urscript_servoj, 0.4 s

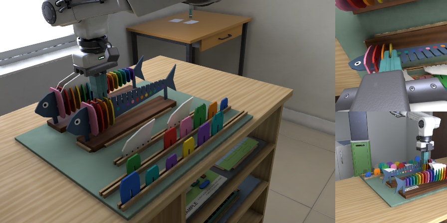R joints -77 66 88 50 -70 -76 3, 746 425 917, 0 0 -100, 37 -93 0, 3. Torso joints 582. Camera 25 604 1259, 78 -40 -48, -47 -88 -2
servoj([-1.3355, 1.1464, 1.5307, 0.8722, -1.2166, -1.3315, 0.0485])
rq_move(246)
set_torso([0.582])

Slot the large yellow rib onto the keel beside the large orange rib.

servoj([-1.3360, 1.1454, 1.5306, 0.8745, -1.2156, -1.3335, 0.0502])
rq_move(205)
